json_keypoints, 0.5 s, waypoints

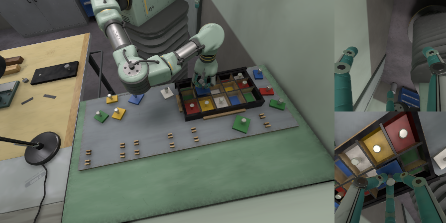R 458 -116 112, 0 0 -100, -99 14 0, 15, tips 0 -15 146, 14 8 146, -13 7 146. L 264 159 353, -12 39 -92, 4 -92 -39, 142, tips 0 82 147, 71 -41 147, -71 -41 147. Base. Camera 690 -552 679, -41 33 -85, 75 65 -11
{"right": {"points": [458.4, -116.0, 231.6, 475.6, -118.4, 111.6, 441.2, -113.5, 111.6], "thumb": [0.0, -15.0, 146.3], "index": [14.0, 8.0, 146.2], "middle": [-13.1, 7.3, 146.2]}, "left": {"points": [277.5, 112.6, 463.0, 267.3, 84.4, 321.3, 260.1, 233.3, 385.0], "thumb": [0.0, 82.0, 146.6], "index": [71.1, -41.0, 146.5], "middle": [-71.1, -41.0, 146.5]}, "base": [0.0, 0.0, 0.000]}

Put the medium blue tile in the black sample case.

{"right": {"points": [458.0, -115.3, 217.0, 468.5, -116.7, 97.1, 448.7, -113.8, 97.0], "thumb": [0.0, -5.7, 141.9], "index": [3.1, 1.2, 140.4], "middle": [-2.9, 1.4, 141.1]}, "left": {"points": [277.2, 112.1, 463.0, 267.0, 84.1, 321.3, 259.8, 233.0, 385.1]}}
